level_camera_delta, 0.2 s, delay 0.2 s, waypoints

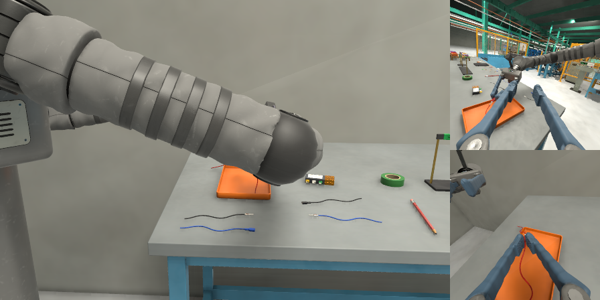R 53 320 1015, -39 42 82, 91 0 42, 3. L -96 217 1034, 66 0 -75, -75 0 -66, 37. Camera 406, 0 29 96, 100 0 0

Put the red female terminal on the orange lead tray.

R501537500485500493497 L500500500500501500500
